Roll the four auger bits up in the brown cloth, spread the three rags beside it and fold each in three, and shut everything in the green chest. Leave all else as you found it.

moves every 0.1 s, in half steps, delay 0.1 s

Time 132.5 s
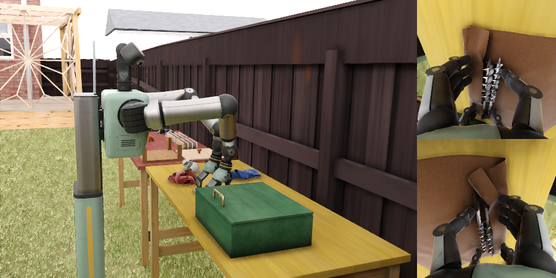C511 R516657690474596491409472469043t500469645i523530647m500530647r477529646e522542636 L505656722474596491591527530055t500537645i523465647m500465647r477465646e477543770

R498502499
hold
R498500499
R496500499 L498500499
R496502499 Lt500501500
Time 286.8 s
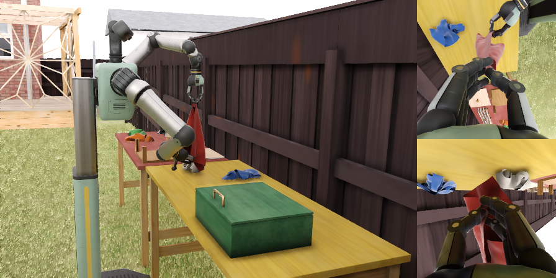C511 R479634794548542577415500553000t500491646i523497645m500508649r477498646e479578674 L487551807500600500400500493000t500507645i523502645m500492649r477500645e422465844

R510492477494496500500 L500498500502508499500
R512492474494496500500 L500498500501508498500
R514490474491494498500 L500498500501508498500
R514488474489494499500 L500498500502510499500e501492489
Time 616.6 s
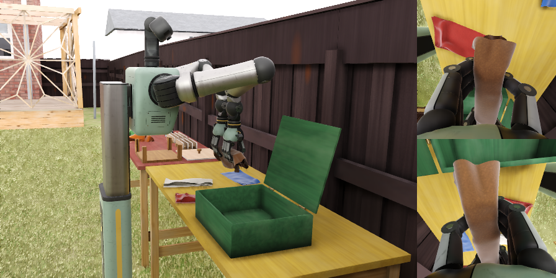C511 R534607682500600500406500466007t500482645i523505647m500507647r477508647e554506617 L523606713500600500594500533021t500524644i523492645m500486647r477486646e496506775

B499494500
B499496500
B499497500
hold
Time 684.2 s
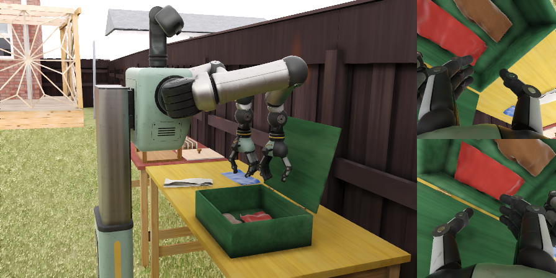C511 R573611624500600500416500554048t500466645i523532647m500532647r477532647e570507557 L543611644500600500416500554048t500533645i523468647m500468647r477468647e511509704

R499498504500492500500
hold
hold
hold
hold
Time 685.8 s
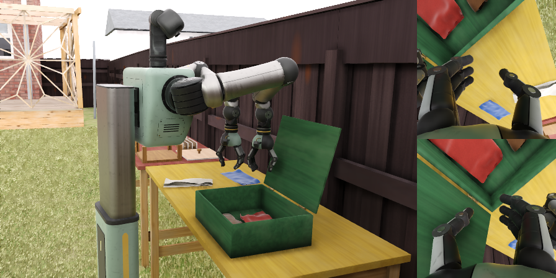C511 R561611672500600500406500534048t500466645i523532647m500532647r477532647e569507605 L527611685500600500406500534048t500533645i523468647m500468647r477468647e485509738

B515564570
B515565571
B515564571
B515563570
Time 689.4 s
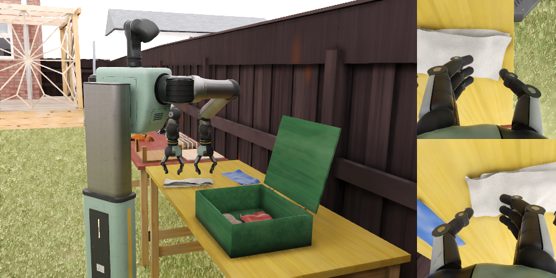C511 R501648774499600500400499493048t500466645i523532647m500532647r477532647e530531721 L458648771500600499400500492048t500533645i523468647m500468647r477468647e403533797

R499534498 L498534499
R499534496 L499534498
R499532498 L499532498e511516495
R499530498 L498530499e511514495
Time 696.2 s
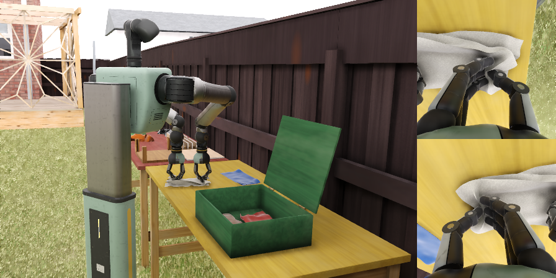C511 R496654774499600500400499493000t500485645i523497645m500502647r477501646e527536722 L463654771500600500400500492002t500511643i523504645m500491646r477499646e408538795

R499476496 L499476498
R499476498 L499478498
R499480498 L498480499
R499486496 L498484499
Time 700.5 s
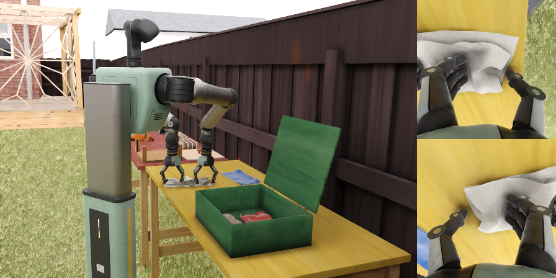C511 R502660774497600500400497492072t500454645i523544647m500544647r477544646e528540721 L458659771502600500400502493072t500545645i523456647m500456647r477455647e403541796

R506502498 L489502499
R508502498m500499499 L491502496
R508502498499500502500 L491502496r500502500
R508502498 L491502498
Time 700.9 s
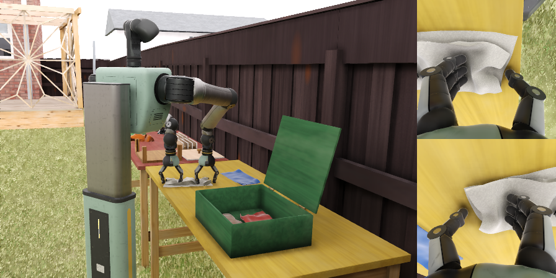C511 R503660774497600500400497492071t500455645i523544647m500544647r477544646e528541721 L456659771503600500400503493072t500545645i523456647m500456647r477455647e401541797

R506502498 Lt500501500m500501500
Rt500498500
R501500498t500497500
Lt500502500r500502500
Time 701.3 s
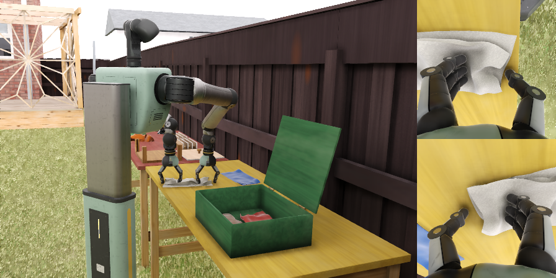C511 R504660775496600499400496492069t500456645i523544647m500543646r477544646e528541721 L455659771503600500400503493072t500545645i523456647m500456647r477456647e400541797

Rt500497500 Li500501500
Rt500497500
Rt500497500
Rt500497500
hold
R499500498501502496500 L498500499501498504500
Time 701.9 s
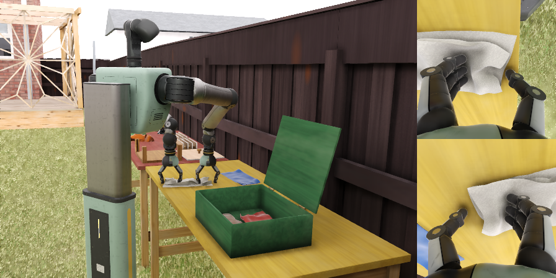C511 R504660774496600499400496492072t500454645i523544647m500543646r477544646e528541720 L455659771503600500400503493072t500545645i523456647m500456646r477456647e400541797

R499500498502502491500 L498500499502498508500
R499500498502500493500t500501500 L496502499
L493502498t500499500
L489502499
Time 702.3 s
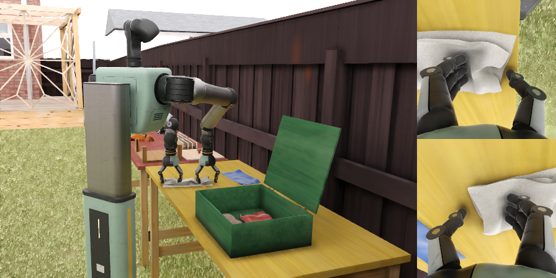C511 R504659774500600500400500493073t500453645i523545647m500544646r477544646e528540721 L455659770501600501400501492073t500546645i523455646m500456646r477456647e402541797

R502502499 L489502499
R504500499 L491502498i500502500
Ri500498500 L491502498
L491502498
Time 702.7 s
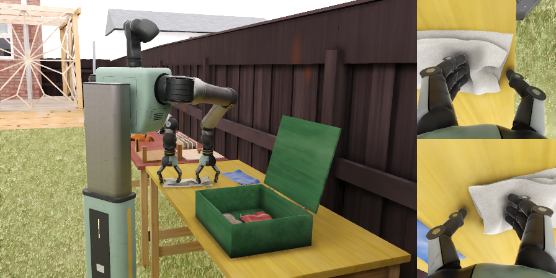C511 R504659775500600500400500493072t500454645i523546647m500544646r477544646e528540721 L454659770501600501400501492073t500546645i523455646m500456646r477456647e401541797

R501500498 L489500499
R504500499i500497500 L489500499i500502501m500502501r500501500
L491502498i500503501
L491502498
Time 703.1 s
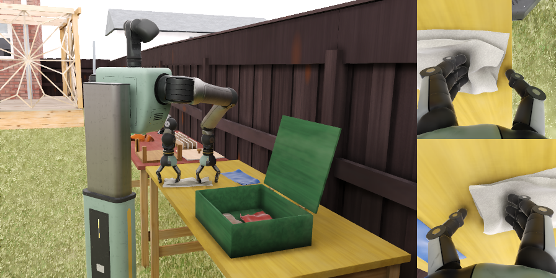C511 R505659775500600500400500493072t500454645i523545646m500544646r477544646e528540721 L452659770501600501400501492073t500546645i523455647m500455647r477456647e400541797

R501500498i500496500 L489502497
L491502498499500504500i500504500m500503500r500499500
hold
Ri500495500 Li500505500m500504500
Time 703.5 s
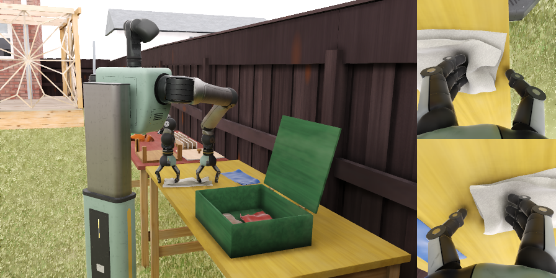C511 R505659775500600500400500493072t500454645i523546646m500544646r477544646e528540721 L451659770500600500400500492074t500546645i523455647m500454647r477456647e399541797

R501500498 L495502497
Li500504499m500505499
Ri500494500
Rr500500501
R501498498499500498500 L498498499m500503500
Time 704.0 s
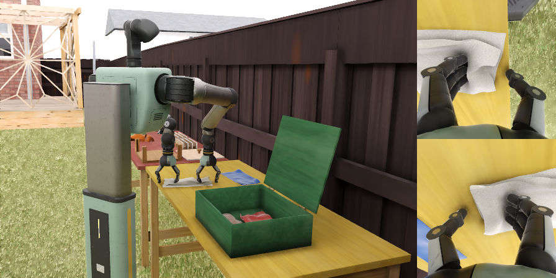C511 R505659775500600500400500493072t500454645i523544646m500544646r477544647e528540721 L451659770500600500400500492071t500546645i523458646m500457646r477455646e399541797

R501494498i500495501 L498494499r500501500
R498488499499500498500i500497501 L500488500501500502500i500499500m500500501
R496482499i500502500 L502482499i500498500m500498500
R493478498i500504499r500499499 L506478498i500497501m500497500
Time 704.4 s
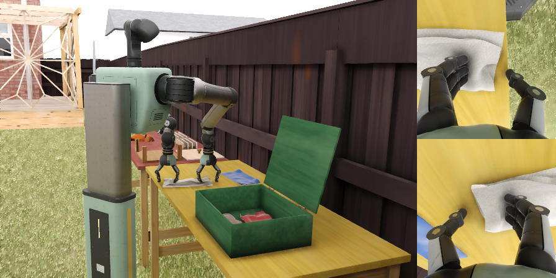C511 R505657775501600500400501493072t500454645i523540647m500544646r477544647e528539721 L451657770499600500400499492070t500546645i523458646m500458647r477456646e399540798

R493476496r500500499 L510476497
R489480497i500503500 L512480497
R487486497 L512486499
R491492498 L508492500
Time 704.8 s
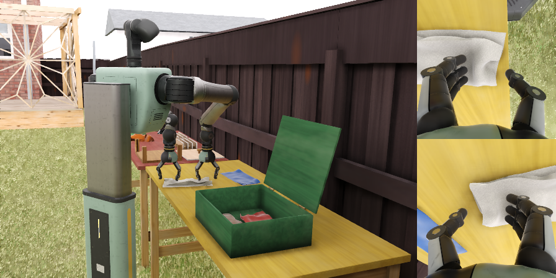C511 R503654774501600500400501493072t500454645i523544646m500544646r477544646e529536721 L453653770499600500400499492072t500546645i523456647m500456646r477456646e401538798

L504496499
hold
hold
R498502499t500501500i500499500m500499500r500499500 L499504498t500499500m500501500r500501500
R496506499501498502500t500505500i500495500m500496500r500496500 L499508498501500498500t500496500i500504500m500504500r500504500
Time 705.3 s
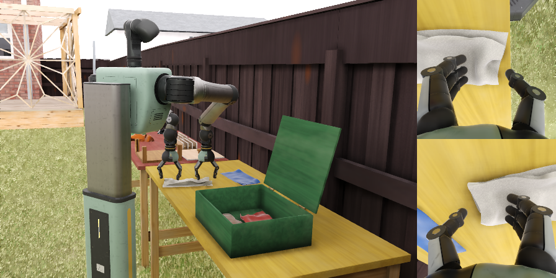C511 R503653774501600500400501493072t500454645i523545647m500544646r477544646e529536721 L454653770499600500400499492072t500546645i523456647m500456646r477456646e401538797

R495508497t500503500i500498500m500498500r500498500 L498508499501498496500t500497500i500501500m500502500r500502500
R495508497501498504500t500501500 L497508497499498496500t500499500
R496508499499498504500t500501500i500499500m500499500 L497510497499498496500t500498500i500502500m500501500r500502500
R496508499t500504500i500498500m500498500r500498500 L497510497501500496500t500497500m500502500
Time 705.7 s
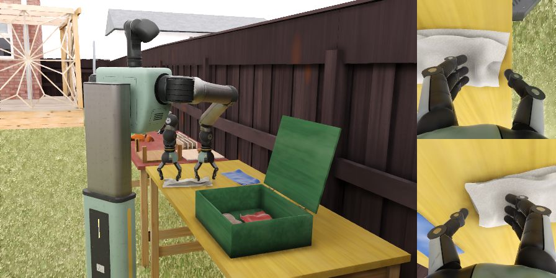C511 R502655774499600500400499491067t500456645i523542647m500541646r477542646e528538721 L454655770501600500400501491067t500543645i523457647m500459646r477458646e399539798

R496508499501500502500t500501500i500499500 L499510498t500499500i500501500m500501500r500501500
R498510499t500502500i500499500 L499510498499500498500t500498500i500501500m500501500r500501500
R501510498i500499500 L499510498t500500499i500501500
R499510496 L499508498t500500499
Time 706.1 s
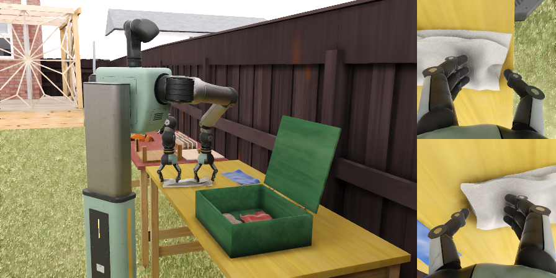C511 R501658775497600500400497491064t500458645i523541647m500540646r477540646e528540721 L454657770503600500400503491065t500542645i523459647m500460646r477460646e398541798

L499504498t500501500
R499500498
Lt500500501
hold
L499500496
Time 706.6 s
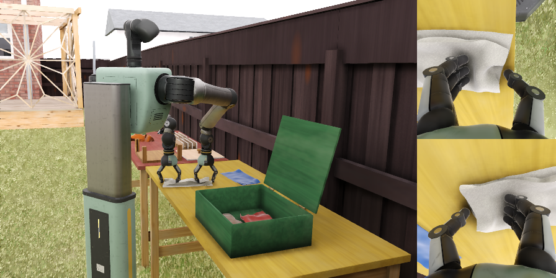C511 R501659775497600500400497491063t500459645i523540647m500540646r477540646e528540721 L454658770503600500400503491065t500542645i523459647m500460646r477460646e398542798

R499500498 L499502496
R499502496 L499504496
R499504496500498500500 L499504498
R499504498 L499504498
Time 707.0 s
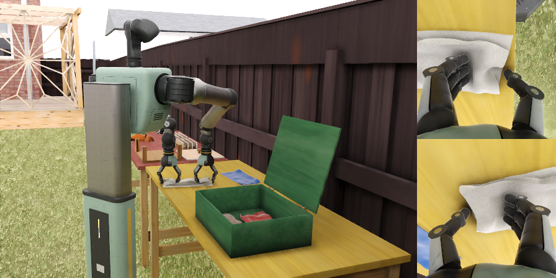C511 R501659774497600500400497491063t500459645i523540647m500540646r477540646e528541721 L454659770503600500400503491065t500542645i523460647m500460646r477460646e398542797

R499504498
R501506498 L499504498501500502500
Lt500500499
Rt500499500
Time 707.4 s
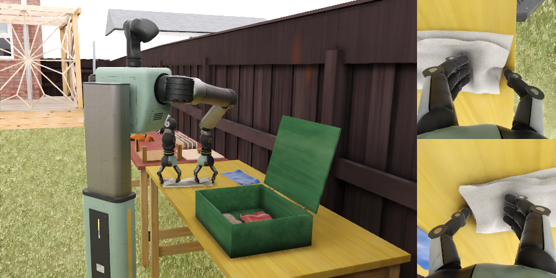C511 R501660775497600500401497490063t500459645i523540646m500540646r477540646e527541721 L454659770503600500400503491064t500542645i523460647m500460646r477460646e399542797

hold
hold
R499504498t500504500i500496500m500497500r500496500 L499504498500500500500t500497500i500504500m500503500r500503500
R497504497501502502500t500505500i500495500m500495500r500495500 L502504499501500498500t500495500i500505500m500505500r500505500
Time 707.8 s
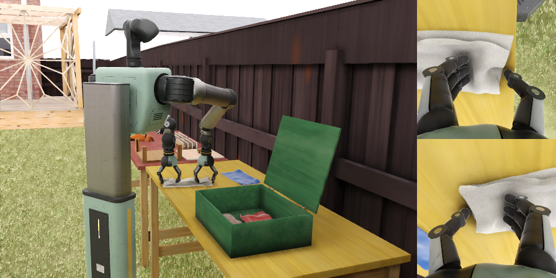C511 R501660775497600500401497490063t500459645i523540646m500539646r477540646e527541721 L454659770504600500400504491063t500542644i523460647m500461646r477461646e398543797

R495504497 L504502499501500498500i500505500
R493504496t500505500i500495500m500495500r500495500 L506502498i500505500m500505500r500505500
R491504496t500505500i500495500m500495500r500495500 L506502498i500505500m500505500r500505500
R493502496t500505500i500495500r500495500 L506502500t500495500i500505500m500505500r500505500
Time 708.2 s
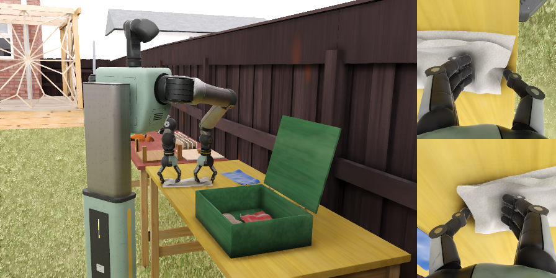C511 R500660775497600500400497491056t500461645i523535646m500534646r477534646e527541721 L455659770504600501401504491057t500540644i523465647m500466646r477466646e399543797

R493502496t500505500i500495500m500495500r500495500 L506502500t500495500i500505500m500505500r500505500
R493504496t500505500i500495500m500496500r500495500 L506502498501500498500i500505500m500505500r500505500
R493504496501500502500t500505500i500495500m500496500r500495500 L506504498t500495500i500505500m500505500r500505500
R493504496i500495500m500496500r500495500 L506502498i500505500m500505500r500505500
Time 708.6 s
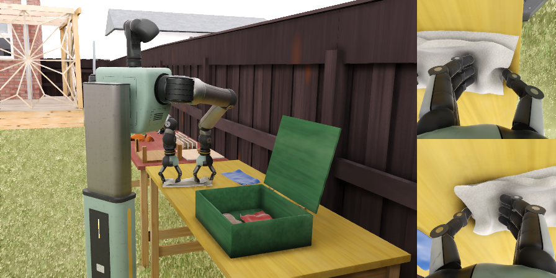C511 R499660774497600500400497491048t500463645i523531646m500529646r477529646e527541721 L456659770504600501401505491050t500539645i523470647m500471646r477471646e399543797

R493504496t500505500i500495500m500496500r500495500 L506502500499500496500i500505500m500505500r500505500
R491504496499500502500t500505500m500496500r500495500 L506504500t500495500i500505500m500505500r500505500
R491504496499500504500t500505500i500495500m500496500r500495500 L506504500i500505500m500505500r500505500
R491504496t500505500i500495500m500496500r500495500 L508502500501500496500i500505500m500505500r500505500
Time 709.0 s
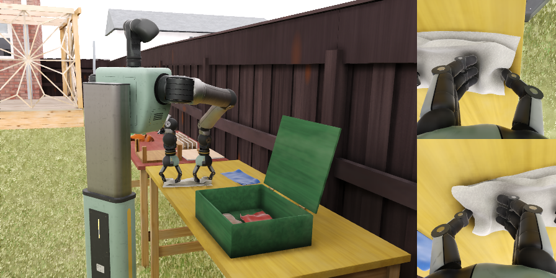C511 R498659774496600500400496491042t500465645i523526646m500525646r477523646e527542721 L457659770505600500401505491043t500537645i523475647m500477646r477477646e400543797

R493504496t500505500i500496500m500496500r500495500 L508502500i500505500m500505500r500505500
R491504496499500504500t500505500i500496500m500496500r500495500 L508502500501500496500t500495500i500505500m500505500r500505500
R490504494t500505500i500496500m500496500r500495500 L508502500i500505500m500505500r500505500
R490504494499500504500t500505500i500496500m500496500r500495500 L508504500501500496500i500505500m500505500r500505500
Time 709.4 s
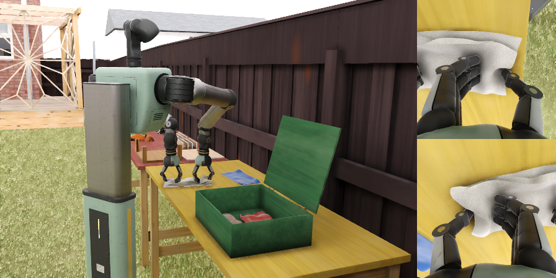C511 R497659774495600500401495491035t500467645i523521646m500520646r477518646e527542721 L458659770506600501401506491036t500536645i523481647m500483646r477483646e400543797

R491504496500500506500t500505500i500496500m500496500r500495500 L508502500500500494500t500495500i500505500m500505500r500505500
R491504496t500505500i500496500m500496500r500495500 L508502500i500505500m500505500r500505500
R491506496499500504500t500505500i500496500m500496500r500495500 L506502500501500496500t500495500i500505500m500505500r500505500
R491504496500500506500t500505500i500496500m500496500r500495500 L508502500500500494500i500505500m500505500r500505500
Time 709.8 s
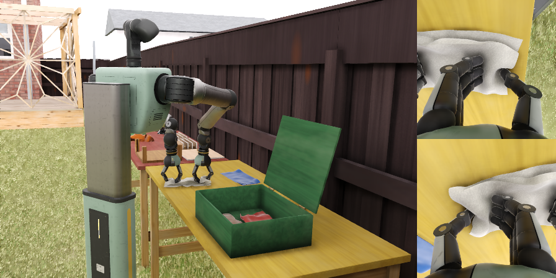C511 R496659774493600500401493491029t500469645i523517646m500516646r477512647e527542721 L459659770508600501401508491029t500535645i523487647m500488647r477488647e400543797

R490504494t500505500i500496500m500496500r500495500 L508504500500500494500t500495500i500505500m500505500r500505500
R490504494500500506500t500506500i500496500m500496500r500495500 L506504500i500505500m500505500r500505500
R491504496i500496500m500496500r500495500 L508502500500500494500i500506500m500505500r500505500
R491504496500500506500t500506500i500495500m500496500r500495500 L508502500502500493500t500495500i500506500m500505500r500505500
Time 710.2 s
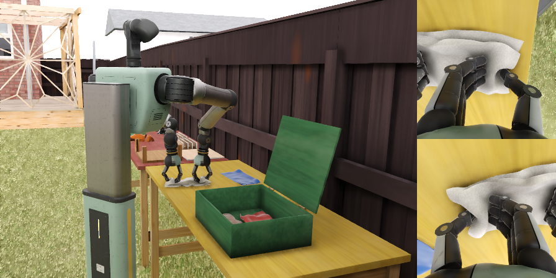C511 R494659774491600500401491491021t500473645i523512646m500511646r477507647e528542720 L461658771510599501401510491022t500533645i523492647m500494647r477494647e399543797

Ri500495500m500496500r500495500 Lt500495500i500506500m500505500r500505500
Rt500506500i500495500m500496500r500495500 Li500506500m500505500r500505500
R495504495499500502500i500495500m500496500 Lt500495500
Rt500506500i500495500m500496500 Lt500495500
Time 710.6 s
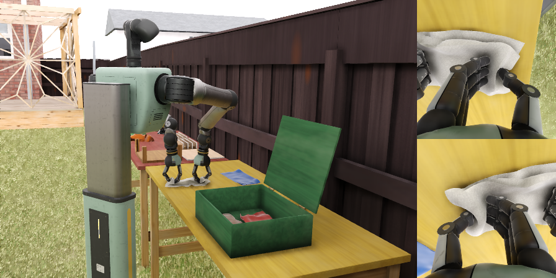C511 R494659774489599500401489491012t500477645i523507647m500507646r477502647e528542720 L461658771511599502401511491015t500531645i523499647m500499647r477499647e399543797

R497504497t500505500i500495500m500496500
Rt500505500i500495500m500495500 Lt500495500
Rt500506500i500496500m500495500 Lt500495500
Lt500495500
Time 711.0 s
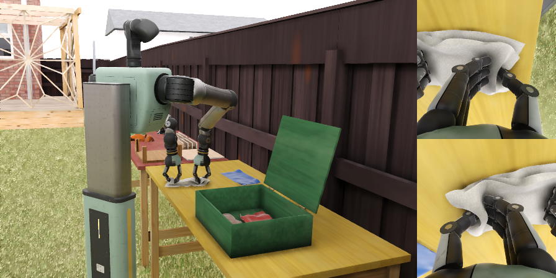C511 R494659774489599499401489492004t500481645i523502647m500503647r477501647e528542720 L461658771512599502401512491012t500529645i523500647m500499647r477500647e398543797

Rt500506500 Lt500495500
Rt500507499 Lt500495500
Rt500503499i500498499m500498499r500499500 Lt500495500
Rt500506498i500496499m500495498r500497499 Lt500494500
Rt500509496i500495498m500493497r500496498
